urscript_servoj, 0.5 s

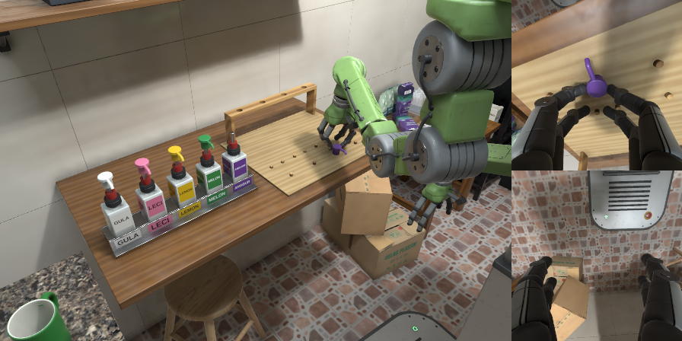R joints -3 -50 45 74 156 83 69, 251 -188 713, 0 0 -100, 0 100 0, 126, tips 18 -74 147, 18 74 147, -18 74 147, -18 -74 147. L joints -22 -8 53 67 134 126 52, 512 29 953, 18 -5 -98, 27 96 0, 26, tips 19 21 147, 18 -21 147, -18 -17 146, -18 18 146. Torso joints 794. Base. Camera -244 773 1584, 70 -41 -58, -53 -85 -3
servoj([-0.0574, -0.8648, 0.7932, 1.2987, 2.7224, 1.4556, 1.2091]) # right
rq_move(0) # right
set_thumb([0.018, -0.074, 0.147]) # right
set_index([0.018, 0.074, 0.147]) # right
set_middle([-0.018, 0.074, 0.147]) # right
set_ring([-0.018, -0.074, 0.147]) # right
servoj([-0.3831, -0.1455, 0.9256, 1.1742, 2.3425, 2.2071, 0.8991]) # left
rq_move(202) # left
set_thumb([0.019, 0.021, 0.147]) # left
set_index([0.018, -0.021, 0.147]) # left
set_middle([-0.018, -0.017, 0.146]) # left
set_ring([-0.018, 0.018, 0.146]) # left
set_torso([0.794])
set_base([0.000, 0.000, 0.0000])

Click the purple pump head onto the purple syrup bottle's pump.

servoj([-0.3823, -0.1471, 0.9387, 1.1726, 2.3323, 2.2236, 0.8881]) # left
rq_move(241) # left
set_thumb([0.018, -0.017, 0.123]) # left
set_index([0.018, 0.029, 0.112]) # left
set_middle([-0.018, 0.026, 0.116]) # left
set_ring([-0.018, -0.026, 0.117]) # left
set_base([0.000, 0.000, -0.0002])
